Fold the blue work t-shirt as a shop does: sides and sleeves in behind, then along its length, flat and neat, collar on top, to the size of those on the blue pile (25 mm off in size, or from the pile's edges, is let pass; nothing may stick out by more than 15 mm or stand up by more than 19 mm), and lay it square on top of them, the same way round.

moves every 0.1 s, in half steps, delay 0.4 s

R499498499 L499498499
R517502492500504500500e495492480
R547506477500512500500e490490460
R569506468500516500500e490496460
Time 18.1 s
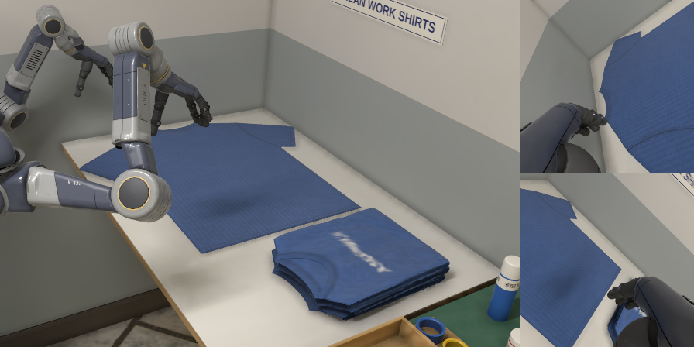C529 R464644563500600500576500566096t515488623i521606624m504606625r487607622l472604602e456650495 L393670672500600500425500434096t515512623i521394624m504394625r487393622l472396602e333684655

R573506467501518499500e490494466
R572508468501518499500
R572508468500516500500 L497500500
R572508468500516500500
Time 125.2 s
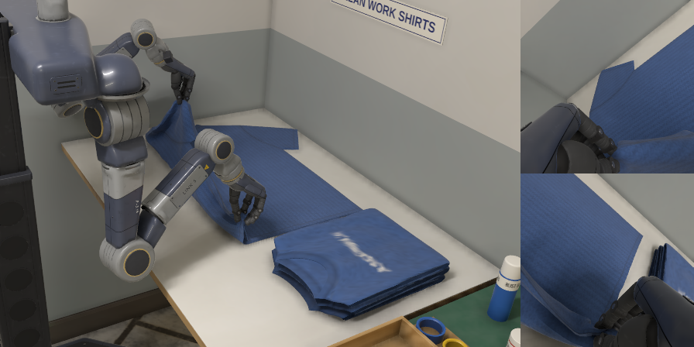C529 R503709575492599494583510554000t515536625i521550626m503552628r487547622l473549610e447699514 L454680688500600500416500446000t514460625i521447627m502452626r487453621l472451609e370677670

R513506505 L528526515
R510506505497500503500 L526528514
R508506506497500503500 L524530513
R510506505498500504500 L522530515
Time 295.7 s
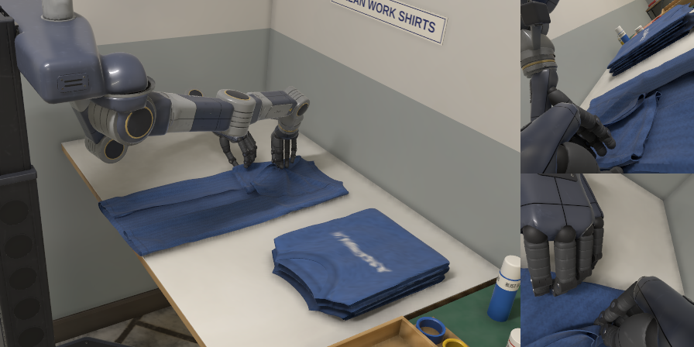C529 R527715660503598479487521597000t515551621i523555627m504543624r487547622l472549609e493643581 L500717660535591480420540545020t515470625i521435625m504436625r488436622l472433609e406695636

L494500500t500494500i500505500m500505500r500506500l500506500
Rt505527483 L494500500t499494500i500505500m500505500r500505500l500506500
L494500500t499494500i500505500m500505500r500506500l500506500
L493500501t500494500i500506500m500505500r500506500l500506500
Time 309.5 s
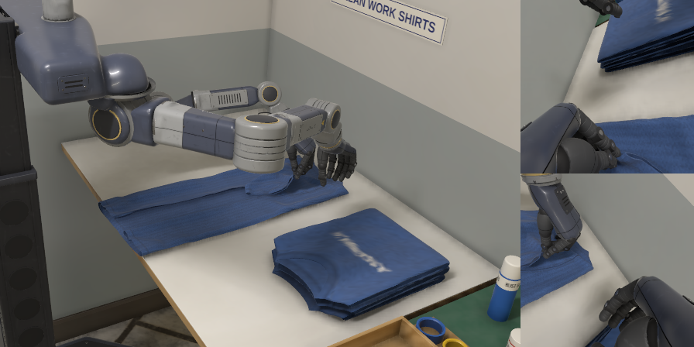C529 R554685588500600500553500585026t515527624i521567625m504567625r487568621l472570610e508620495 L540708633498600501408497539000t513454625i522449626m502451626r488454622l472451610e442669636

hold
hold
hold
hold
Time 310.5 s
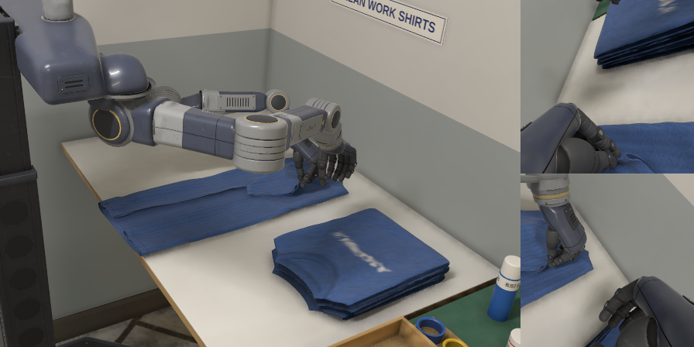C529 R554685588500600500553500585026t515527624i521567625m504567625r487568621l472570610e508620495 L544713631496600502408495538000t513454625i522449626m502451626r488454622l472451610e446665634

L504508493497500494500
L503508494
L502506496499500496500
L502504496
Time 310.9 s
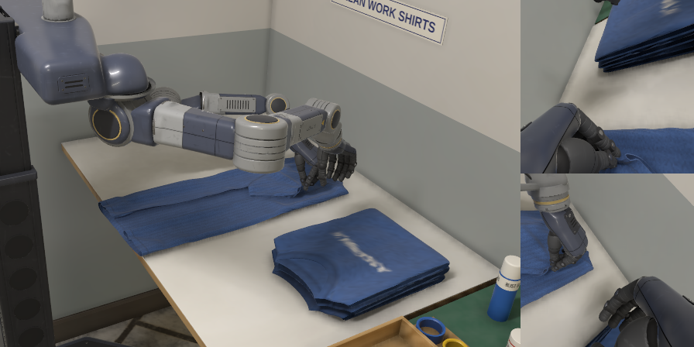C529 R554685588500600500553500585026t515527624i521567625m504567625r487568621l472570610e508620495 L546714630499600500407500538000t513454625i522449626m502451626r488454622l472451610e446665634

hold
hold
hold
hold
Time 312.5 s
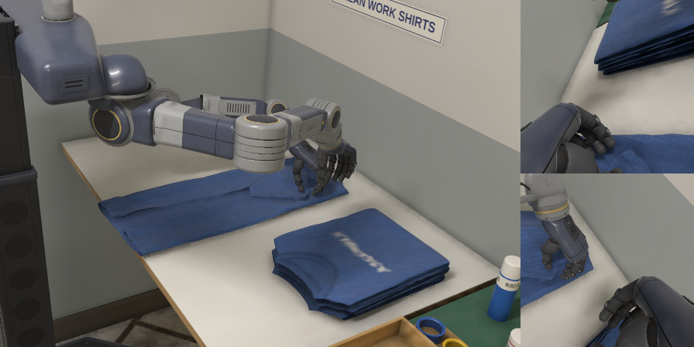C529 R554685588500600500553500585026t515527624i521567625m504567625r487568621l472570610e508620495 L548717628503600499408503538028t515474624i521431625m504431625r487433622l472431610e446666633

hold
L497498500499500496500
L499498501496500490500
L500500500495500489500
L501498499493500487500
L506498495493500484500
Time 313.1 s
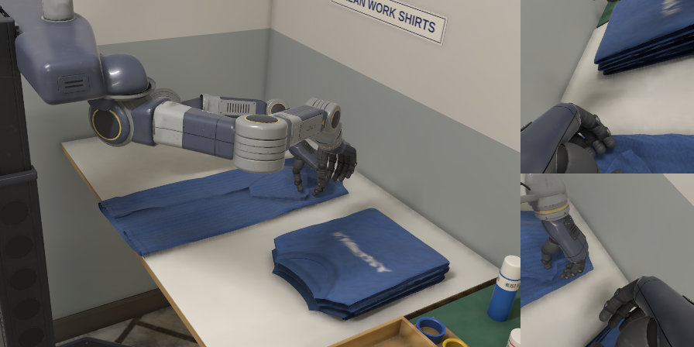C529 R554685588500600500553500585026t515527624i521567625m504567625r487568621l472570610e508620495 L548717628503600499408503538026t515474624i521433625m504432625r488433622l472430609e446666633

L510498493493500484500
L516500488493500484500
L523500484492500483500
L523494484493498481500
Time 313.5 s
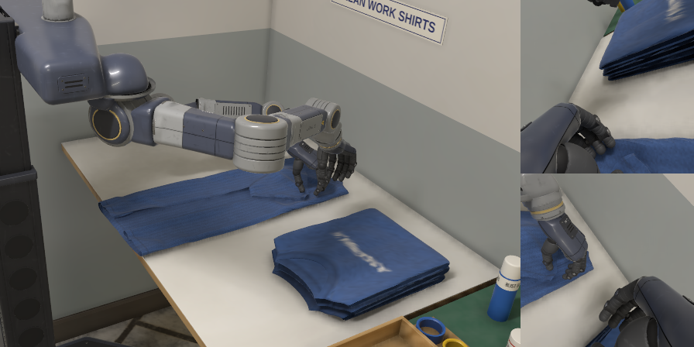C529 R554685588500600500553500585026t515527624i521567625m504567625r487568621l472570610e508620495 L549717628512599495408513537026t515474624i521433625m504432625r488433622l472430609e443669633

L520486486493498484500
L503478494496496493500
L484462507501492501500
L464454517504490507500
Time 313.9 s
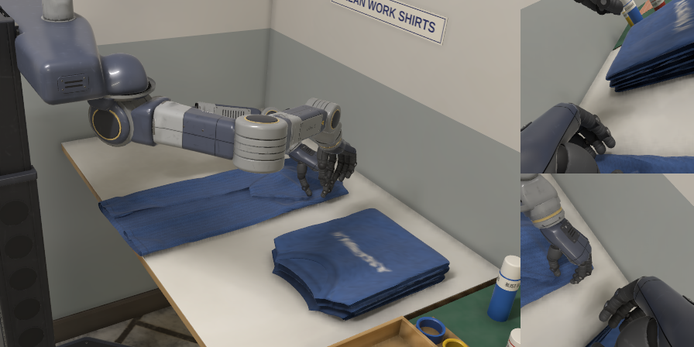C529 R554685588500600500553500585026t515527624i521567625m504567625r487568621l472570610e508620495 L554717625525596490411527536026t515474624i521433625m504432625r488433622l472430609e443670631

L454450524504490510500
L454456530502490511500
L455462531501490510500
L456466535501488507500
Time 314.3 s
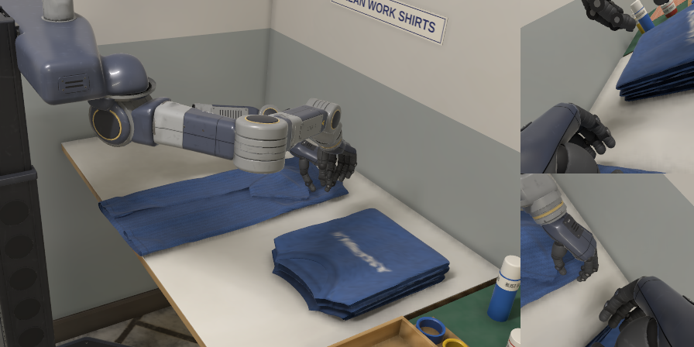C529 R554685588500600500553500585026t515527624i521567625m504567625r487568621l472570610e508620495 L554711625528595490410530532026t515474624i521433625m504432625r488433622l472430609e441673630

L455470537501488507500
L453470541501488507500
L453472541501488507500
L452474542501488507500
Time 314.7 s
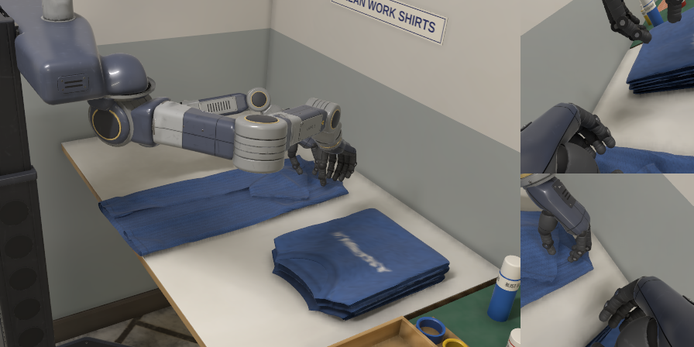C529 R554685588500600500553500585026t515527624i521567625m504567625r487568621l472570610e508620495 L545702631522597494406523525026t515474624i521433625m504432625r488433622l472430609e436678633

L451474544500488506500
L452476545500486506500
L451478544501486507500
L451478544501488507500
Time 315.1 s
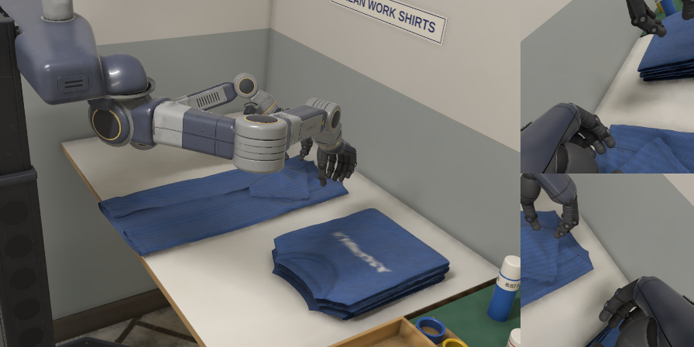C529 R554685588500600500553500585026t515527624i521567625m504567625r487568621l472570610e508620495 L535696640518598496403519516026t515474624i521433625m504432625r488433622l472430609e432681635

L452480542501490507500
L452480540500488506500
L451480538500486506500
L452482534500486506500
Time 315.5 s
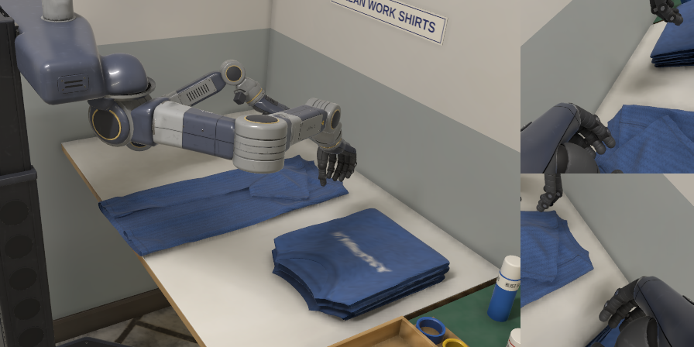C529 R554685588500600500553500585026t515527624i521567625m504567625r487568621l472570610e508620495 L524691649515599499401515506026t515474624i521433625m504432625r488433622l472430609e428684637

L454482533500486506500
L452484531500486506500
L452484528500486506500
L454486527500486506500
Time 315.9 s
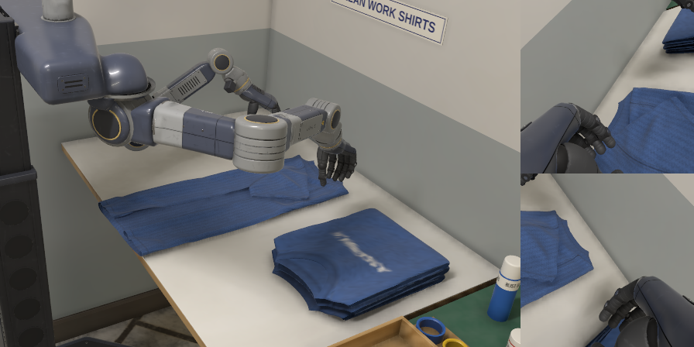C529 R554685588500600500553500585026t515527624i521567625m504567625r487568621l472570610e508620495 L514687658511599500401511497026t515474624i521433625m504432625r488433622l472430609e425685639

L455486526500486506500
L455488523500488506500
L458490520500488506500
L460490519498488504500
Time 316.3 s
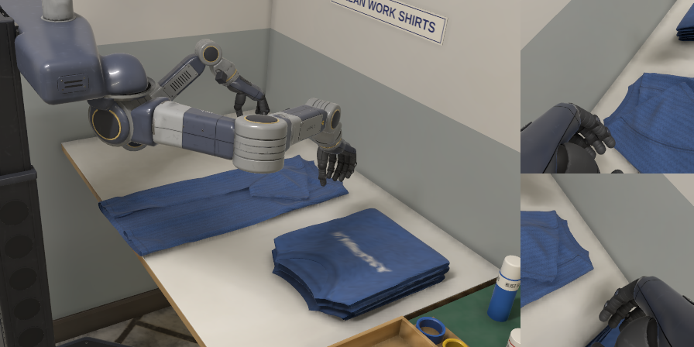C529 R554685588500600500553500585026t515527624i521567625m504567625r487568621l472570610e508620495 L504683664507600501401507486026t515474624i521433625m504432625r488433622l472430609e423686640

L464492517498490504500
L466492516498492504500
L467492515500492503500
L477494511500494503500
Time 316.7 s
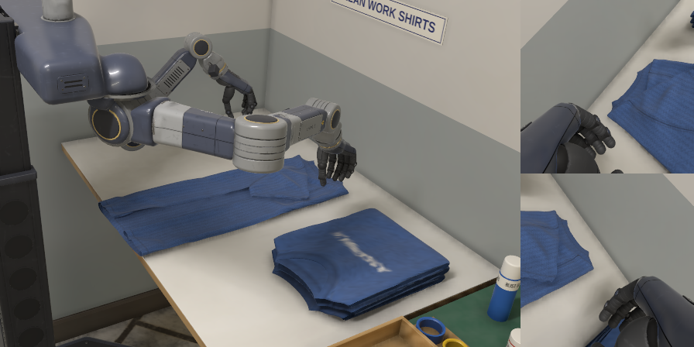C529 R554685588500600500553500585026t515527624i521567625m504567625r487568621l472570610e508620495 L495681669503600501403503476026t515474624i521433625m504432625r488433622l472430609e421687642

hold
L497498500
hold
hold
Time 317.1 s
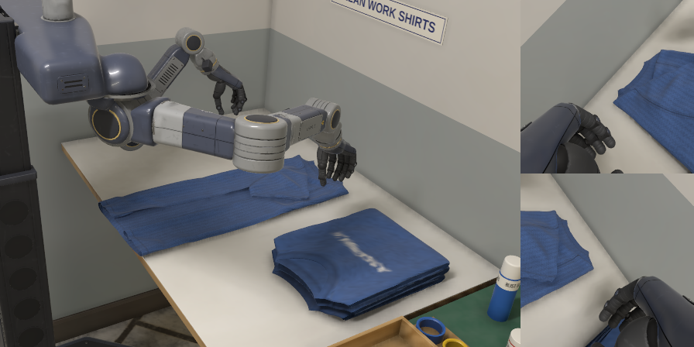C529 R554685588500600500553500585026t515527624i521567625m504567625r487568621l472570610e508620495 L488680672501600500405501470026t515474624i521433625m504432625r488433622l472430609e419687643

B496500500
B487500500
B474500500
B461499500
B451499500
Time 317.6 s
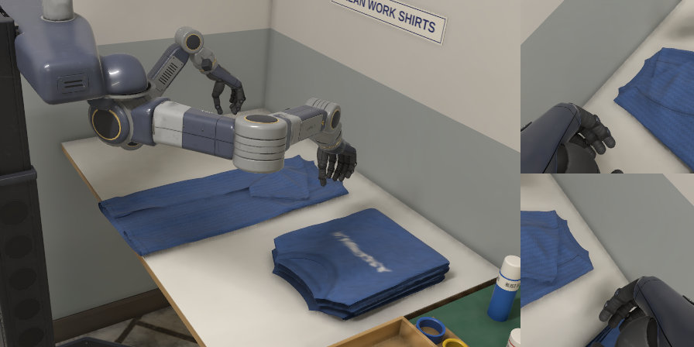C529 R554685588500600500553500585026t515527624i521567625m504567625r487568621l472570610e508620495 L487679672500600500405500469026t515474624i521433625m504432625r488433622l472430609e419687643

B443499500
B439499500
B437499500
B439499500
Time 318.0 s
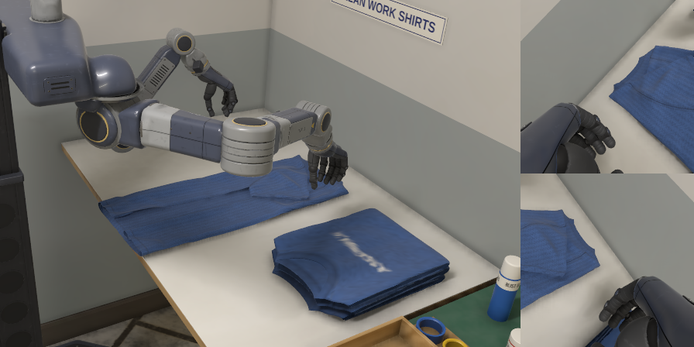C529 R546685582499600500553501585026t515527624i521567625m504567625r487568621l472570610e499620489 L479680667500600500405499470026t515474624i521433625m504432625r488433622l472430609e411687637

B443499500
B450499500
B459499500
B471499500
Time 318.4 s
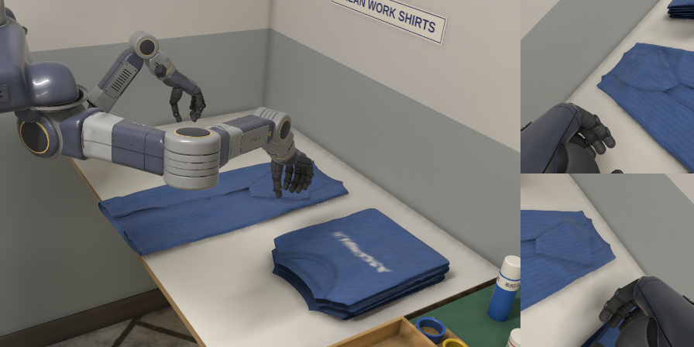C529 R524684567500600500553500585026t515527624i521567625m504567625r487568621l472570610e477620475 L457679652500600500405500470026t515474624i521433625m504432625r488433622l472430609e389687623

B484500500
hold
hold
hold
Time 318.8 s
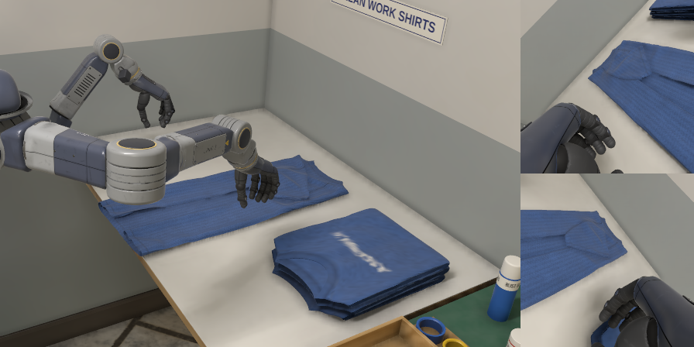C529 R505684555500600500553500585026t515527624i521567625m504567625r487568621l472570610e459620463 L438679639500600500405500470026t515474624i521433625m504432625r488433622l472430609e371687610

hold
hold
hold
hold
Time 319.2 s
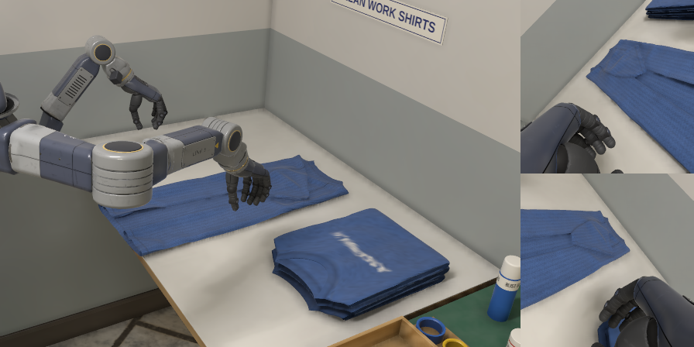C529 R502685553500600500553500585026t515527624i521567625m504567625r487568621l472570610e456620461 L435680638500600500405500470026t515474624i521433625m504432625r488433622l472430609e367687608

hold
hold
hold
R479498504501500499500t500494500i500506500m500506500r500506500l500506500 L490500487500500497500t500505500i500494500m500495500r500494500l500494500
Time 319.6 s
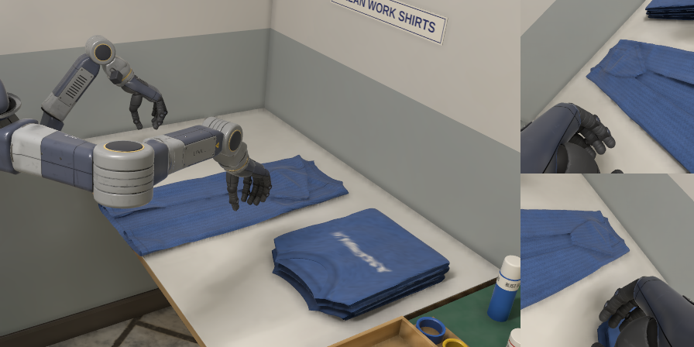C529 R502684553500600500553500585026t515527624i521567625m504567625r487568621l472570610e456620460 L435679637500600500405500470026t515474624i521433625m504432625r488433622l472430609e367687608

R462498506504502496500 L484504474502502496500
R450500508506502495500 L478506465502502493500
R443502510506502495500 L477508461503502492500t500502500i500499500
R436504511507502496500e492488488 L476510457503502492500
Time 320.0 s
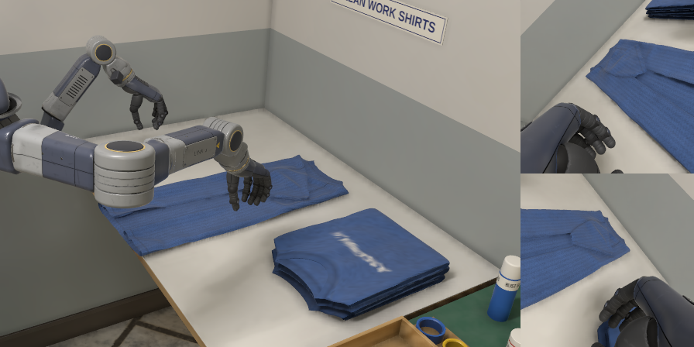C529 R502685553500600500553500585026t515527624i521567625m504567625r487568621l472570610e456620461 L435680638500600500405500470026t515474624i521433625m504432625r488433622l472430609e367687608

R432506509507502496500e492490488 L474512455502502490500
R429510509507504496500 L473516454502502490500
R426512509509504495500 L472518452502504490500
R422514508509502495500 L469520452502504490500
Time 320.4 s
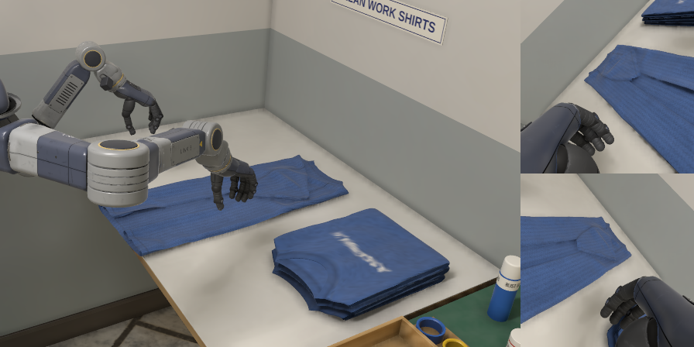C529 R493685555503600504554495584037t515521624i521573625m504573625r487573621l472575610e454618458 L432681631505600502404505471036t515479624i521427625m504427625r488427622l472425609e362691603

R422516508509502495500 L469520452502504490500
R423516506507502493500 L469522452503504489500
R425518505507502493500 L470526454503504489500
R426522501510500493500e478576488 L469528455502504490500
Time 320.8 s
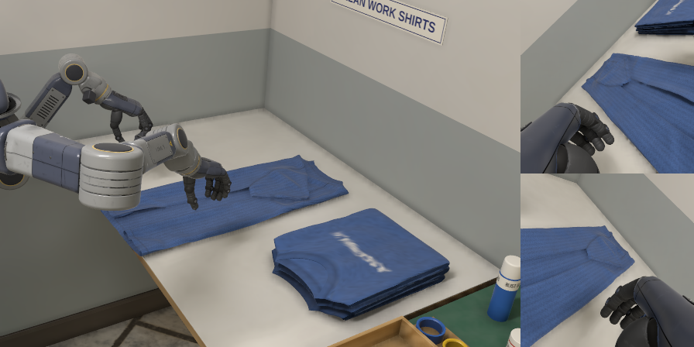C529 R476688557507599511556487582038t515521624i521573625m504573625r487573621l472575610e451623453 L426685619513599503405514473037t515479624i521427625m504427625r488427622l472424609e348698593

R429524501510500493500e473578489 L470530457502504490500
R432526501509500492500e469578493 L471532461502504490500
R434526499507500493500 L474532464502504490500
R441526498506500495500 L475530468502504490500
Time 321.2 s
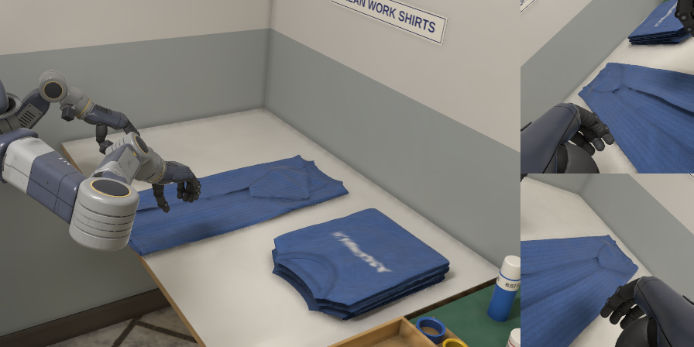C529 R461691558511598516556480580038t515521624i521573625m504573625r487573621l472575610e449635451 L421689610520598505405521476037t515479624i521427625m504427625r488427622l472424609e336701586

R448526497506500495500 L475528471502504490500
R453524497506500495500 L480524475502504493500
R460518499506498497500 L484522480500502494500
R477510499 L492514488
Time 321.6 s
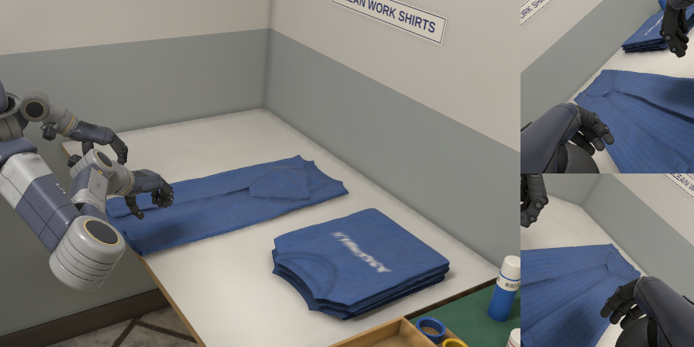C529 R447696558516596523555472578038t515521624i521573625m504573625r487573621l472575610e442652449 L416696601528596506406528479037t515479624i521427625m504427625r488427622l472424609e316699576

R493504498501500499500 L496504496
hold
hold
B499500500
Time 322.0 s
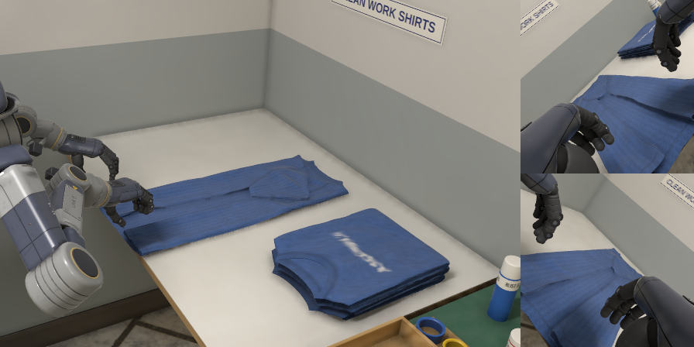C529 R437701558520594528554466577038t515521624i521573625m504573625r487573621l472575610e433663447 L412701596533594506408534482037t515479624i521427625m504427625r488427622l472424609e303693570

B490500500
B476500500
R492496497 L492496497501500499500 B462500500
B454500500
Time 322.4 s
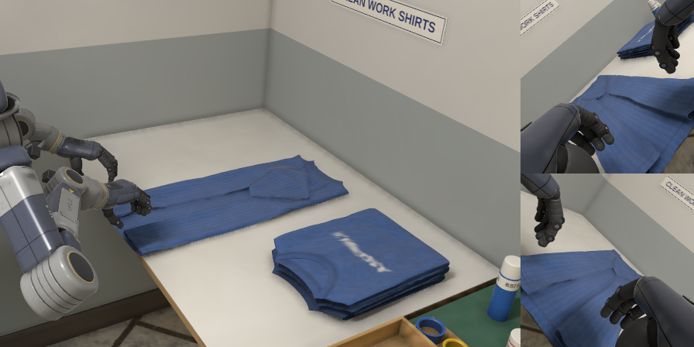C529 R436702557520594528554465577038t515521624i521573625m504573625r487573621l472575610e432663446 L412702595533594506408534482037t515479624i521427625m504427625r488427622l472424609e301693569

B454500500
B463500500
R507504504499500501500 B479500500
hold
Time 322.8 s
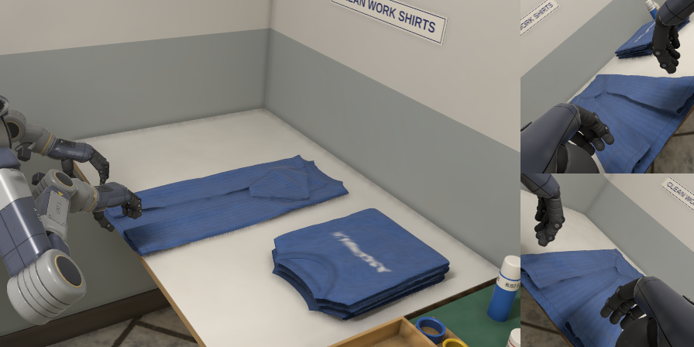C529 R429702553520594528554466577038t515521624i521573625m504573625r487573621l472575610e424663441 L405702591533594506408534482037t515479624i521427625m504427625r488427622l472424609e293693564

hold
hold
hold
hold
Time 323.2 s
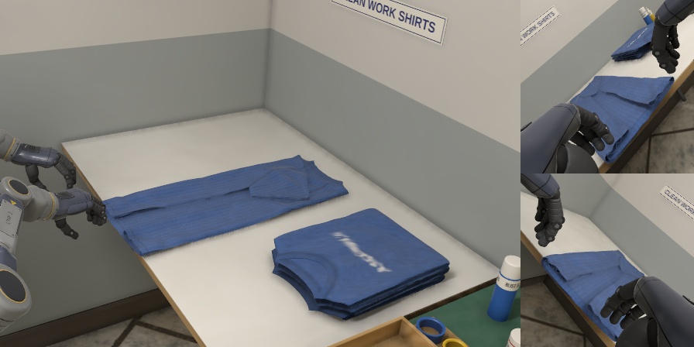C529 R413701543520594529554465577038t515521624i521573625m504573625r487573621l472575610e411663433 L389701580534594507408535482037t515479624i521427625m504427625r488427622l472424609e280693556

hold
hold
hold
hold
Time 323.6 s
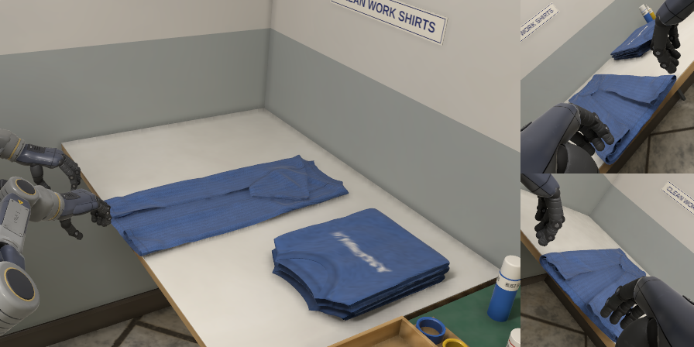C529 R416702544519594528554466577038t515521624i521573625m504573625r487573621l472575610e412663433 L391702582533594506408534482037t515479624i521427625m504427625r488427622l472424609e281693556

hold
R504506499503500497500 L503506503502500496500
R513514499506500495500 L508514509502500493500
R520518501509500495500 L512520510502500490500
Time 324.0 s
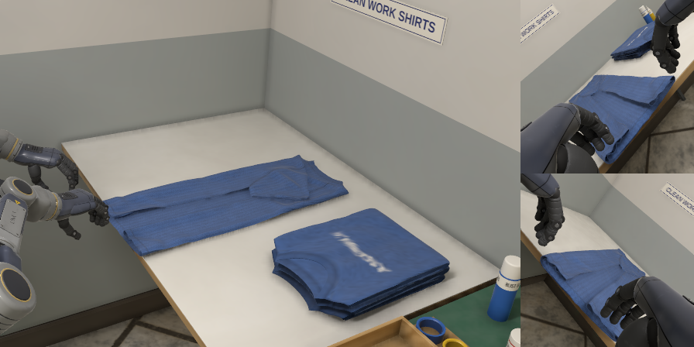C529 R415702544520594528554466577038t515521624i521573625m504573625r487573621l472575610e412663433 L391702582534594507408534482037t515479624i521427625m504427625r488427622l472424609e280693556

R523520501510500493500 L515522510502500487500
R525524501512500492500 L518526513502500484500
R525526504513500490500 L519526515503500483500
R527526508513500490500 L522526515503500483500
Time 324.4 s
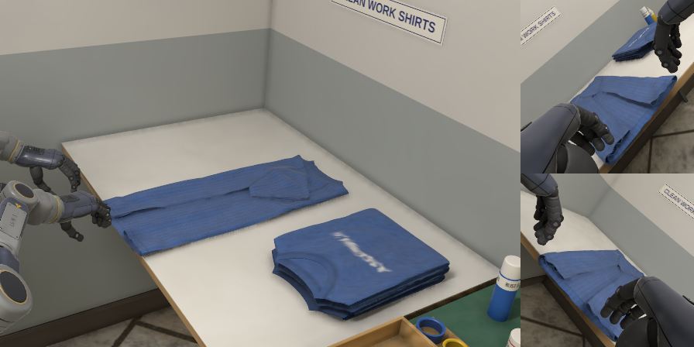C529 R417704544522593530553463576038t515521624i521573625m504573625r487573621l472575610e410664431 L392704583536593507409537482037t515479624i521427625m504427625r488427622l472424609e280693555

R527528511513500490500 L524528516503500483500
R526528514513500490500e455536507 L525528518503500483500
R524526516513500490500e463534513 L525528518505500485500
R522526518513500490500e467534517 L525526515503500486500
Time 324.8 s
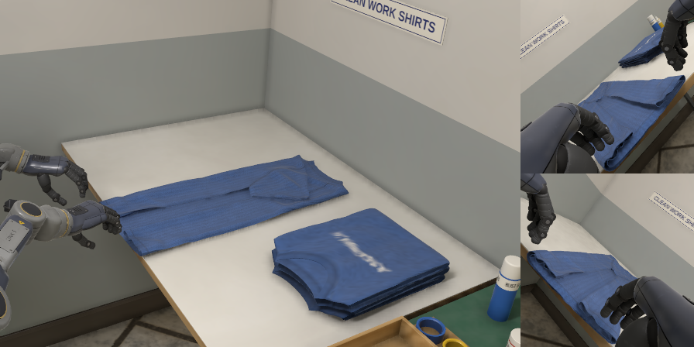C529 R423709545527589538551454572038t515521624i521573625m504573625r487573621l472575610e402667428 L397709586545589509413546483037t515479624i521427625m504427625r488427622l472424609e278692555

R522524518512500492500e467536520 L524524513502500487500
R521522516510500493500e471534522 L522520512502500487500
R521518516510500493500e478528523 L521520511503500489500
R517516515507500493500e485522522 L520516509502500490500
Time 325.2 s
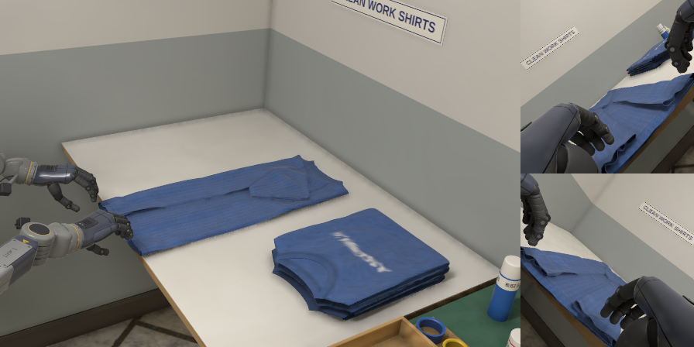C529 R429715548533582546547443567038t515521624i521573625m504573625r487573621l472575610e392675430 L403715589556582511419557485037t515479624i521427625m504427625r488427622l472424609e279693560

R512512513506500495500e490516518 L517512506500500492500
R507506507e495510510 L508508503
hold
hold
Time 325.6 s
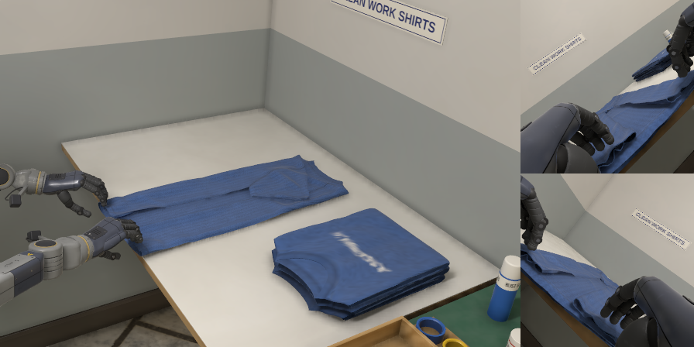C529 R435720552537577553544436563038t515521624i521573625m504573625r487573621l472575610e386682434 L409720592563577512425564486037t515479624i521427625m504427625r488427622l472424609e281694567

hold
R500502503 L501502501
R503504506e517498503 L507504502
R505504509e524496505 L511504503
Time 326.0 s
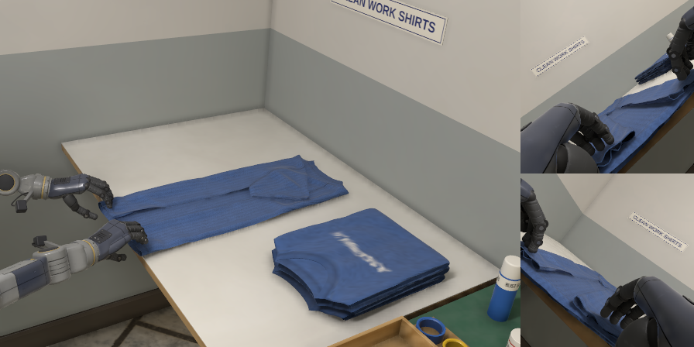C529 R437722554539574555543433561038t515521624i521573625m504573625r487573621l472575610e385684437 L411722593566574512427567486037t515479624i521427625m504427625r488427622l472424609e282695572

R508504509e521498508 L513502505
R508502509e520500509 L513502502
R507500510e520500509 L514500503
R508500512e520498509 L514500503
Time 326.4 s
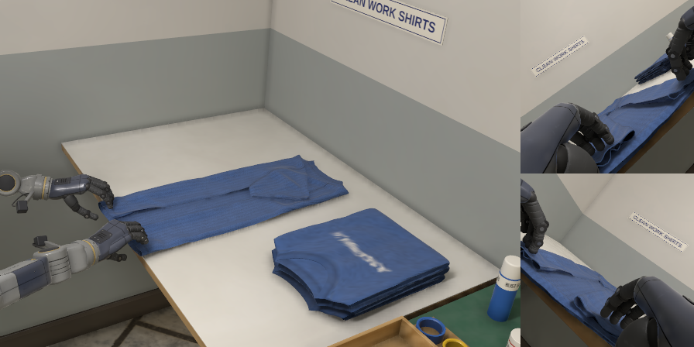C529 R437722555539574555543433561038t515521624i521573625m504573625r487573621l472575610e387684437 L412722593566574512427567486037t515479624i521427625m504427625r488427622l472424609e283695572

R508500512e518498510 L513500502
R507498510e512502510 L513500502
R503498509 L510500502
R501500504 L504500502
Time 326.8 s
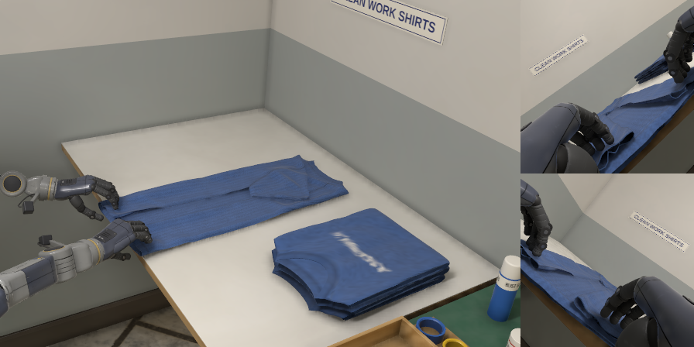C529 R439723557539574555543433561038t515521624i521573625m504573625r487573621l472575610e391684439 L415723595566574513427567486037t515479624i521427625m504427625r488427622l472424609e286697572

R499504501 L500502500
R497506500 L499504499
R497506500 L497506500
R497506500 L497508500
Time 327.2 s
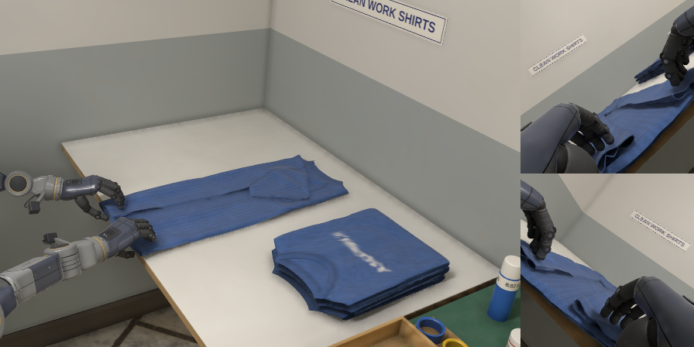C529 R441723560539574555543433561038t515521624i521573625m504573625r487573621l472575610e394684441 L418723595566574512427567486037t515479624i521427625m504427625r488427622l472424609e289697572

R497506500 L497508500
R499506501 L499506499
R497504500
R496502498 L496502498
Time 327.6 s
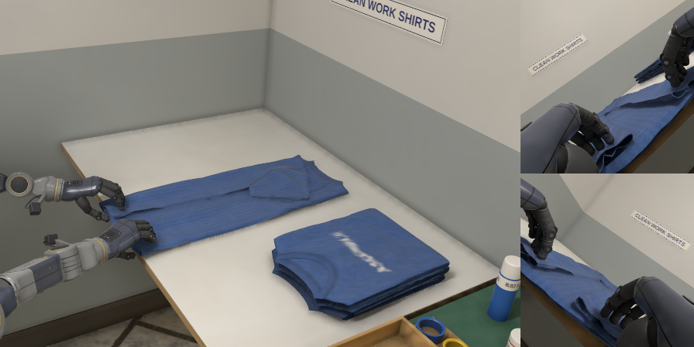C529 R441724560539574555543433561038t515521624i521573625m504573625r487573621l472575610e394684442 L418724595566574512427567486037t515479624i521427625m504427625r488427622l472424609e290697573

R493502496 L494502497
R492500494i500499500m500499500 L492500494
R492500494 L489500494
R489500494 L489500494m501500501
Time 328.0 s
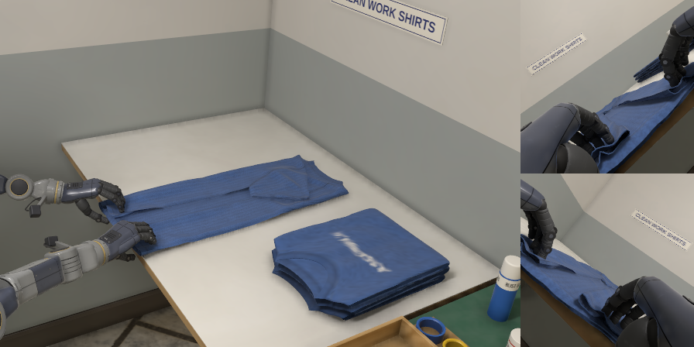C529 R441725560539574555543433561038t515521624i521573625m504574625r487573621l472575610e394685442 L418726595566574513427567486037t515479624i521427625m504427625r488427622l472424609e289697574

R489500494i500498500m500498500 L489500494
R490500493 L489498494
R490500493 L490500493
R490500495 L492500494m500502499
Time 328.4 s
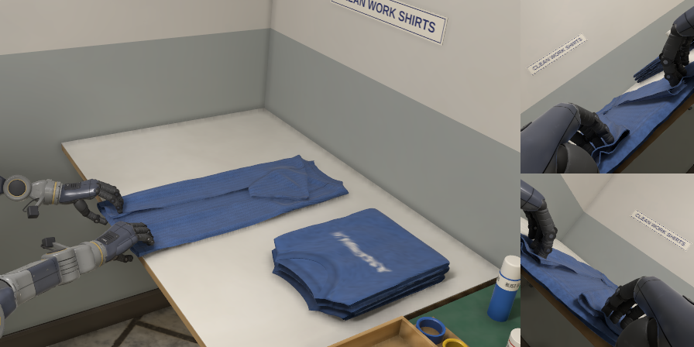C529 R439726559539574555543433561038t515521624i521574625m504574625r487574621l472575610e394684441 L417726594566574513427567486037t515479624i521427625m504427625r488427622l472424609e288697574

R492500497m501497499 L493500496
hold
Ri500498500 Li500501500
Lm499502500
